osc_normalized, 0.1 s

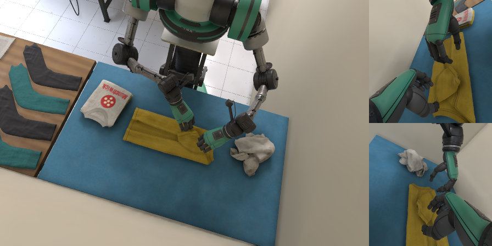R 439 95 114, 0 0 -100, 55 84 0, 41, tips 15 19 125, 21 75 126, 4 75 126, -13 75 122, -28 77 109. L 501 221 111, 1 0 -100, -55 83 0, 41, tips 15 -19 124, 21 -75 125, 4 -75 125, -12 -75 122, -27 -77 109. Base. Camera 807 115 1031, -36 -2 -93, -28 96 9

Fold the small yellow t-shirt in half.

[-0.004, 0.062, -0.002, -0.005, 0.003, 0.068, 0.14, 0.000, 0.000, 0.000, 0.000, 0.000, 0.000, 0.000, 0.000, 0.000, 0.000, 0.000, 0.000, 0.000, 0.000, 0.000, 0.028, 0.006, -0.002, 0.005, 0.002, -0.079, 0.15, 0.000, 0.000, 0.000, 0.000, 0.000, 0.000, 0.000, 0.000, 0.000, 0.000, 0.000, 0.000, 0.000, 0.000, 0.000, 0.000, 0.000, 0.000]
